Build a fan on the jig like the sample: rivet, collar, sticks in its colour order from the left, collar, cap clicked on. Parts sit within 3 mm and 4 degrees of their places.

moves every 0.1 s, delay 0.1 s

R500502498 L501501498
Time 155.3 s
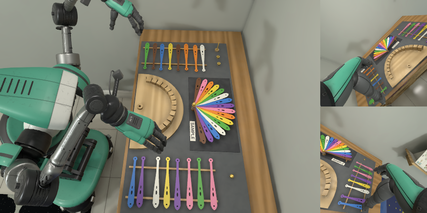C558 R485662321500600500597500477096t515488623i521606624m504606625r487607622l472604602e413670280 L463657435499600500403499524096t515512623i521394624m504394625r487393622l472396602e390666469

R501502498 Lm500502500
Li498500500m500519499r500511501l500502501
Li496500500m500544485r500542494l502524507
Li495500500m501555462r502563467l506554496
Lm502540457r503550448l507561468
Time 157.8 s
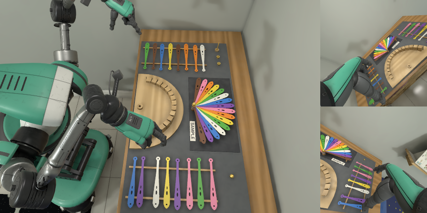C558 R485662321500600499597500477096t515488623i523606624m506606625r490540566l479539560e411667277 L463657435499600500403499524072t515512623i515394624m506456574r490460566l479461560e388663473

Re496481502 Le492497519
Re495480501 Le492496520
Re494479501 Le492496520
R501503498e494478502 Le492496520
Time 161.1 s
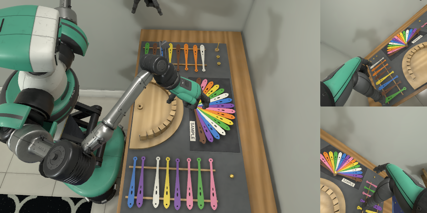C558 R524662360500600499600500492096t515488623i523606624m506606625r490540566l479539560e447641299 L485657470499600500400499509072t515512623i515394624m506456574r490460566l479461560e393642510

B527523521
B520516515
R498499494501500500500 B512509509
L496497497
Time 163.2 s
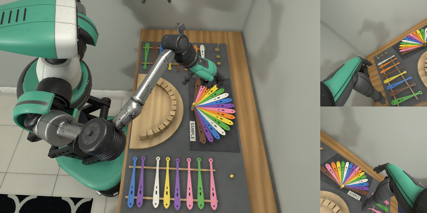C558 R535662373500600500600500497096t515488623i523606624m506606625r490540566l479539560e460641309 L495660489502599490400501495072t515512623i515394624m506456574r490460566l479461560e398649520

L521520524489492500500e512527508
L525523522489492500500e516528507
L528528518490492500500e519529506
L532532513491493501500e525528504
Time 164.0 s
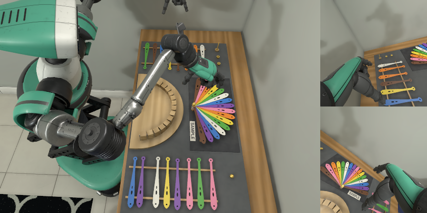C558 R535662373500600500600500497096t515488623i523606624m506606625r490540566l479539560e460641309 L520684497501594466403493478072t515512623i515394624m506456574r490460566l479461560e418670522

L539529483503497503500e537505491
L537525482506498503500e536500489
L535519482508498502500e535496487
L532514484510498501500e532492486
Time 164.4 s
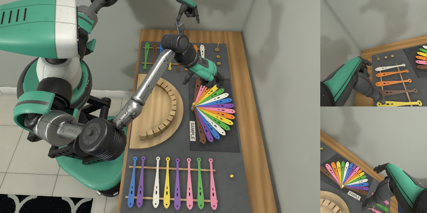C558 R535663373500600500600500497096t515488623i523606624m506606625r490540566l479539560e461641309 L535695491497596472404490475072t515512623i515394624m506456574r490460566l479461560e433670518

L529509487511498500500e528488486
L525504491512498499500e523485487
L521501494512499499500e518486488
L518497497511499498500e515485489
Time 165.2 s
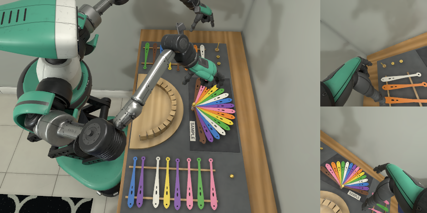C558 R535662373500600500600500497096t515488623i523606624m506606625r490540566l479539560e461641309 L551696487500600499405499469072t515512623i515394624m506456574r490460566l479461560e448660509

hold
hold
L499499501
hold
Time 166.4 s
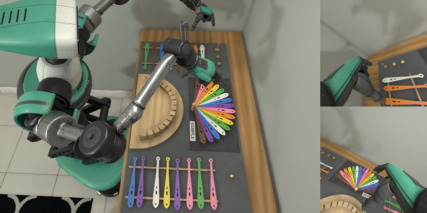C558 R533664384492594532599511493096t515488623i523606624m506606625r490540566l479539560e461643307 L551696488500600500405500469072t515512623i515394624m506456574r490460566l479461560e448661509

R491491533538510515500e499509491
R491486533543513519500e499513489
R494475530547515524500e497511488
R498467525551517529500e497514487
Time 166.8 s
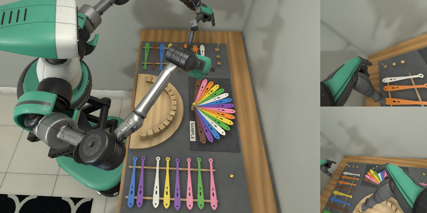C558 R529657400482557580591541491096t515488623i523606624m506606625r490540566l479539560e460648303 L551696488500600500405500469072t515512623i515394624m506456574r490460566l479461560e448661509

R503457516554520534500e497513487
R509453505557521540500e496517485
R519451491559521545500e494515485
R530455475561521549500e493517484
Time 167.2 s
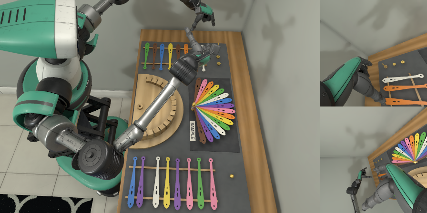C558 R534636404500477597557580519096t515488623i523606624m506606625r490540566l479539560e459653298 L551697488500600500405500469072t515512623i515394624m506456574r490460566l479461560e448661508

R538459459562521553500e494516486
R543475445563519556500e493519485
R548488433565519557500
R549509425567518558500
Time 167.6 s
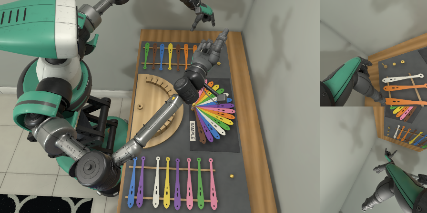C558 R553622381562434543511561578096t515488623i523606624m506606625r490540566l479539560e455659292 L551696487500600500405500469072t515512623i515394624m506456574r490460566l479461560e448661508

R545528421568518557500
R537546421567519555500
R527560425566520553500
R515572433565522551500e489514488
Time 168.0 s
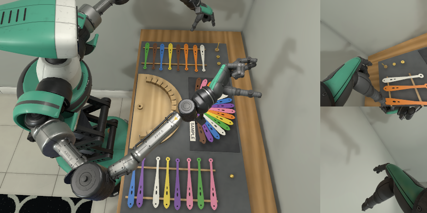C558 R570640347598493481517478596096t515488623i523606624m506606625r490540566l479539560e451665286 L551696487500600500405500469072t515512623i515394624m506456574r490460566l479461560e448661508

R503577441562524548500e489511489
R493568451557526543500e490508491
R486554462551527538500e494505495 L500499500
R479544473545526535500e495503496
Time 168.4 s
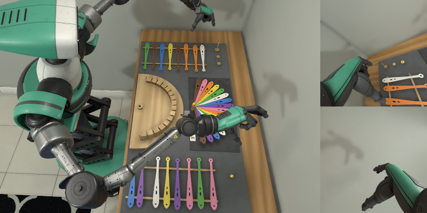C558 R568671326569569478570444544096t515488623i523606624m506606625r490540566l479539560e447669282 L551696487500600500405500469072t515512623i515394624m506456574r490460566l479461560e448661508

R476540476532522532500e496499497
R476537476517515529500e496494497
R477530477508510526500e497490498
R476526481506507523500e497491498
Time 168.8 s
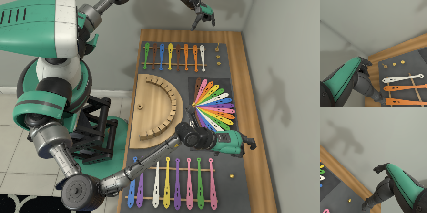C558 R557688317531595492595470508096t515488623i523606624m506606625r490540566l479539560e445667281 L551696487500600500405500469072t515512623i515394624m506456574r490460566l479461560e448661508

R477519485505505520500e496493498
R479515489505504517500e496495498
R482511492504503513500e499496499
R486508494503502510500e499497499
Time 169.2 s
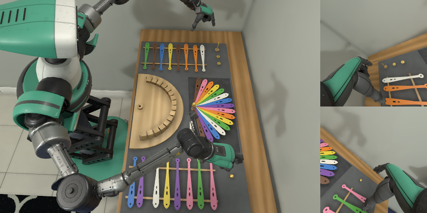C558 R548695312507600498600493501096t515488623i523606624m506606625r490540566l479539560e443665280 L551696487500600500405500469072t515512623i515394624m506456574r490460566l479461560e448661508

R491504496502501507500e500497500
R495502498501501504500e499497500
hold
hold
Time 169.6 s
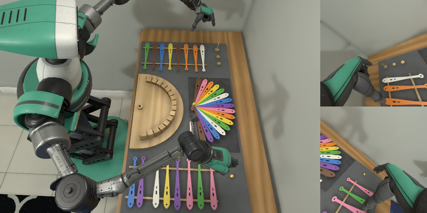C558 R545696311500600500600500500096t515488623i523606624m506606625r490540566l479539560e443664280 L551696487500600500405500469072t515512623i515394624m506456574r490460566l479461560e448661508

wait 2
Lt500496501i500503501
L501499500t500491502i500509502
L504499501t500489501i500511501
L507500501t500487500i500512500
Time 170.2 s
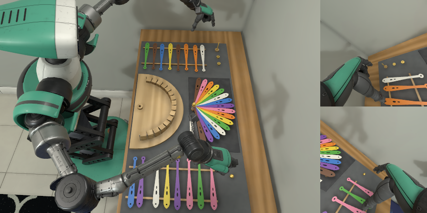C558 R545696311500600500600500500096t515488623i523606624m506606625r490540566l479539560e443664280 L552696488500600500405500469062t515506625i515401626m506456574r490460566l479461560e449661508

L509500501t500490500i500511500
L510500501t500489500i500512500
L511499502t500487500i500513500
L511499502t500489500i500512500
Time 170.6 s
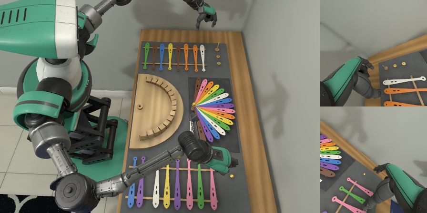C558 R545696311500600500600500500096t515488623i523606624m506606625r490540566l479539560e443664280 L555696488500600500405500469040t515492625i515417625m506456574r490460566l479461560e452660505

L511499502t500490500i500512500
L510500501t500491500i500512500
L510500501t500491500i500505500
L510500502t500491500i500505500
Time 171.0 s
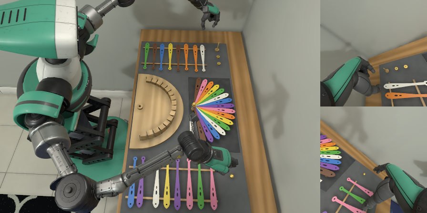C558 R545696311500600500600500500096t515488623i523606624m506606625r490540566l479539560e443664280 L560696489500600500405500469019t515479625i516432626m506456574r490460566l479461560e455660502

L511499502t500497499i500506499l500500499
L511499502t501488497i502517496m500500498r500500497l500500498
L511499502t500498499i500502499m500500501r499500500l500500499
L511500502t501489498i501507498m500500499r500500499l500500499
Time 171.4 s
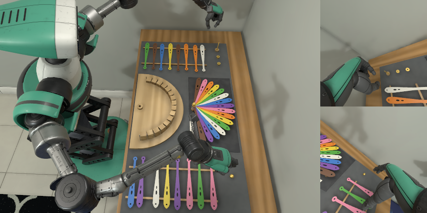C558 R545696311500600500600500500096t515488623i523606624m506606625r490540566l479539560e443664280 L564696490500600500405500469004t516469623i517443623m506456573r490460565l479461559e459660499

L510500501t499504501i498492502m500500501r500500501l500500501
L510499501t500499500i500501500
L511499502t499505502i499493502m500500501r500500501
L511500502i499496501
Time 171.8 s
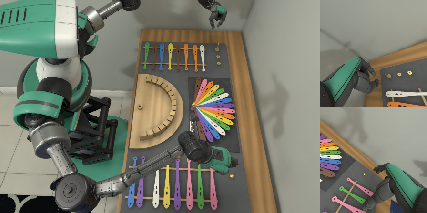C558 R545696311500600500600500500096t515488623i523606624m506606625r490540566l479539560e443664280 L569696490500600500405500469004t516468623i516440624m506456574r490460566l479461559e463660494

L511505501
L511512502t500501500
L511526502e507506490
L511538502e506512491
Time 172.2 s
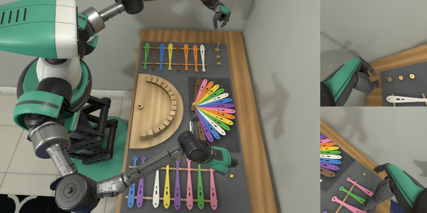C558 R545696311500600500600500500096t515488623i523606624m506606625r490540566l479539560e443664280 L573699491500600500405500469009t515470625i515436625m506456574r490460566l479461559e466662489

L510542502
L508541502
L505529501
L502516500
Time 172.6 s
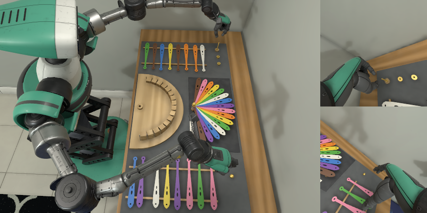C558 R545696311500600500600500500096t515488623i523606624m506606625r490540566l479539560e443664280 L577716492500600500405500469009t515471624i515436625m506456574r490460566l479461559e469669485

L500505500
hold
hold
L501500500
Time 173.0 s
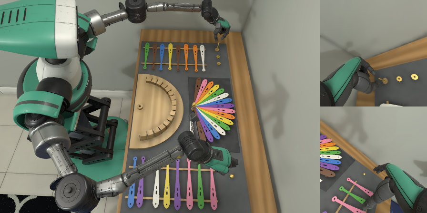C558 R545696311500600500600500500096t515488623i523606624m506606625r490540566l479539560e443664280 L577719492500600500405500469009t515471624i515436625m506456574r490460566l479461559e469669485

L501502500
L501507500
L501512500
L501515500
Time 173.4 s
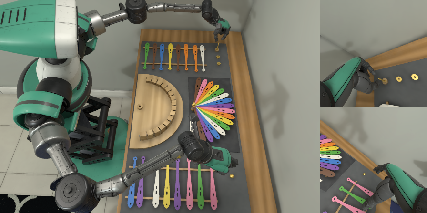C558 R545696311500600500600500500096t515488623i523606624m506606625r490540566l479539560e443664280 L578721492500600500405500469009t515471624i515436625m506456574r490460566l479461559e470671484

L500516500
L500512500
L499507500t500497500i500502500
L499503500t500494500i501505500
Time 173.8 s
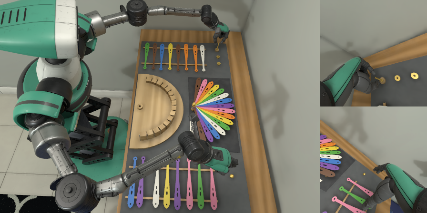C558 R545696311500600500600500500096t515488623i523606624m506606625r490540566l479539560e443664280 L578726492500600500405500469009t515471624i515436625m506456574r490460566l479461559e470673484

hold
Lt500495500i501505500
Lt500495500i500505500
Lt500495500i500505500
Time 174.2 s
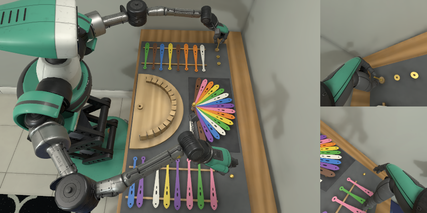C558 R545696311500600500600500500096t515488623i523606624m506606625r490540566l479539560e443664280 L578727492500600500405500469000t515464625i516442625m506456574r490460566l479461559e470673484

Lt500495500i500505500
Lt500499500i500503500
Lt500497499i500503499m500500499r500500499l500500499
Lm500500498r500500498l500500498
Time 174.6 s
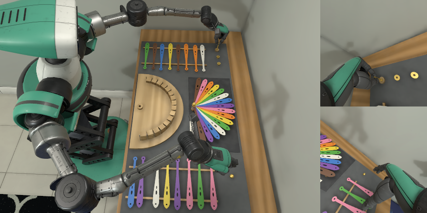C558 R545696311500600500600500500096t515488623i523606624m506606625r490540566l479539560e443664280 L578727492500600500405500469000t515462625i516445626m506456574r490460566l478461559e470673484

Lt501493498i501505498m500500497r500500497
Ll501499498
hold
hold
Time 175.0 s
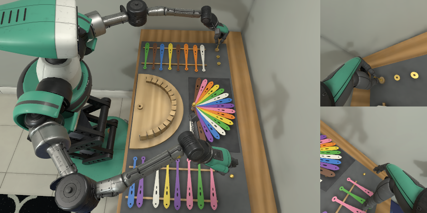C558 R545696311500600500600500500096t515488623i523606624m506606625r490540566l479539560e443664280 L578727492500600500405500469000t515461625i516445626m506456571r490460563l479460557e470673484

hold
L500498500
L500497500
L500493500
L499489500
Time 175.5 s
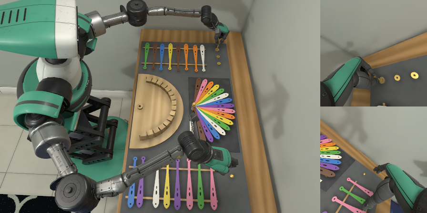C558 R545696311500600500600500500096t515488623i523606624m506606625r490540566l479539560e443664280 L578726492500600500405500469000t515461625i516445626m506456571r490460563l479460557e470673484

L498483498500501500500
L495477495500503500500
L486470486500507500500
L474469477500512500500e477483534
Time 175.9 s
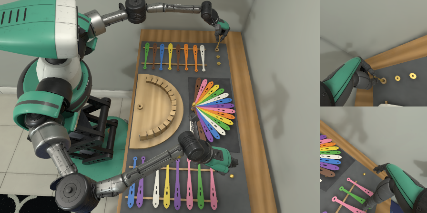C558 R545696311500600500600500500096t515488623i523606624m506606625r490540566l479539560e443664280 L576717489500600500404500473000t515461625i516445626m506456571r490460563l479460557e467669489

L463477467500517500500
L456489461500520500500
L454497457500522501500
L453500456499523501500
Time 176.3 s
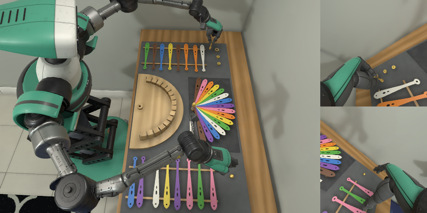C558 R545696311500600500600500500096t515488623i523606624m506606625r490540566l479539560e443664280 L560711474501600501400501499000t515461625i516445626m506456571r490460563l479460557e455666503

L453501456499523501500
L452501456499523501500e480500516
R499499500 L452500456500523501500e482498513
L453500455500523501500
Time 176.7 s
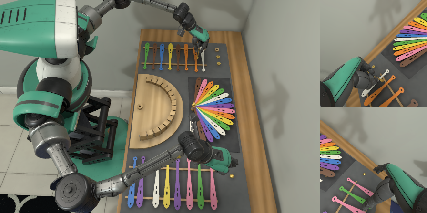C558 R545696311500600500600500500096t515488623i523606624m506606625r490540566l479539560e443664280 L541711457501600501405501530000t515461625i516445626m506456571r490460563l479460557e446666511

L453501455500523501500
L453502456499523501500
L453501456499523501500
L453500456500523501500
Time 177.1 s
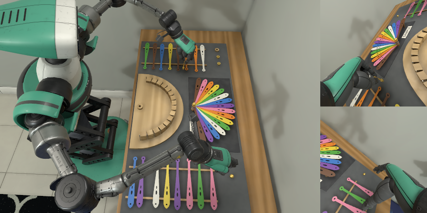C558 R545696311500600500600500500096t515488623i523606624m506606625r490540566l479539560e443664280 L522711439501600500419501558000t515461625i516445626m506456571r490460563l479460557e442667513

L452500455500523501500
L453501455500522501500e505497497
L453501455499522501500e508496495
L453500456500523501500
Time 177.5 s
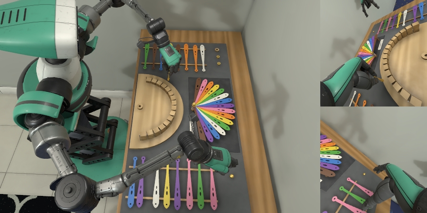C558 R545696311500600500600500500096t515488623i523606624m506606625r490540566l479539560e443664280 L503711421501600500441500581000t515461625i516445626m506456571r490460563l479460557e444666512

L453500456500523501500
L453501456500523501500
L455504457499522501500
L458508460499520500500e523499479
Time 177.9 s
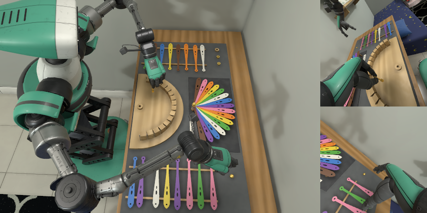C558 R545696311500600500600500500096t515488623i523606624m506606625r490540566l479539560e443664280 L484712403500600501469500595000t515461625i516445626m506456571r490460563l479460557e452666506

L467514469500516500500
L476518478500511500500
L487514489499506501500
L495506496
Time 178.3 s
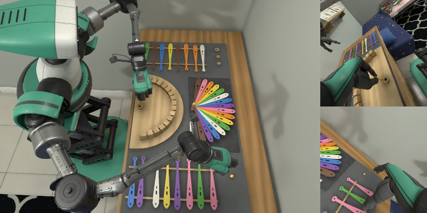C558 R545696311500600500600500500096t515488623i523606624m506606625r490540566l479539560e443664280 L473718393500600500486500599000t515461625i516445626m506456571r490460563l479460557e458668500

hold
hold
hold
L500500500
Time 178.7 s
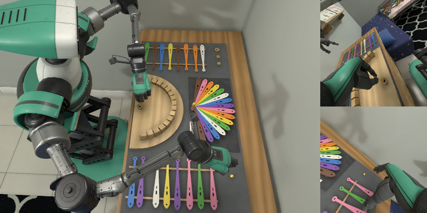C558 R545696311500600500600500500096t515488623i523606624m506606625r490540566l479539560e443664280 L473718393500600500487500599000t515461625i516445626m506456571r490460563l479460557e458668500

hold
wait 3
L499500501499500500500
L498501502497500500500
L498502503496500499500
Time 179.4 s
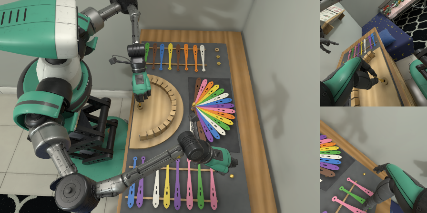C558 R545696311500600500600500500096t515488623i523606624m506606625r490540566l479539560e443664280 L473719393500600498486502599000t515461625i516445626m506456571r490460563l479460557e457669501

L499502502
L500503501499500500500
hold
L500501500
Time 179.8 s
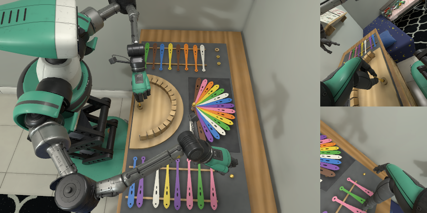C558 R545696311500600500600500500096t515488623i523606624m506606625r490540566l479539560e443664280 L473720394500600496486504599000t515461625i516445626m506456571r490460563l479460557e456670503

hold
L499500500
hold
hold
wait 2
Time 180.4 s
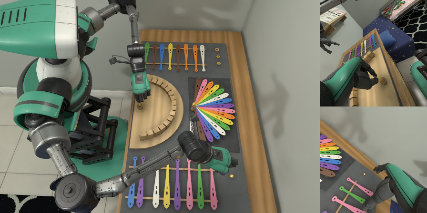C558 R545696311500600500600500500096t515488623i523606624m506606625r490540566l479539560e443664280 L473720394500600496486504599000t515461625i516445626m506456571r490460563l479460557e456670503

L500500499
L500501499
L500503499
L500504500
L500505500
